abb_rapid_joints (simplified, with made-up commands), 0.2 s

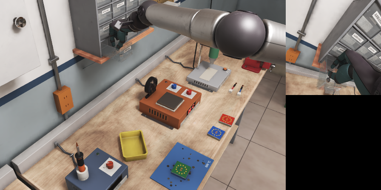R joints -32 75 -72 68 89 29 -22, 800 -48 424, 25 -7 -97, 89 -37 26, 3, tips 15 34 124, 16 59 125, 6 44 74, -10 40 66, -21 39 59. Torso joints 928. Camera 312 734 901, 33 -71 -62, -90 -44 2
MoveAbsJ [-31.6,75.0,-71.6,68.5,88.6,29.1,-22.3], v10, fine, tool0;
g_MoveTo 2.8;
Set_thumb [15.1,33.8,124.3];
Set_index [15.6,59.4,125.5];
Set_middle [6.1,44.0,74.0];
Set_ring [-9.6,40.1,65.9];
Set_little [-21.5,39.2,59.4];
Set_torso [928.5];

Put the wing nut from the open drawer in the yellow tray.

MoveAbsJ [-30.7,76.8,-71.3,66.5,87.9,28.4,-20.1], v60, fine, tool0;
g_MoveTo 3.2;
Set_thumb [14.5,33.6,124.9];
Set_index [15.3,59.4,125.4];
Set_middle [6.1,43.8,74.0];
Set_little [-21.1,39.4,59.4];
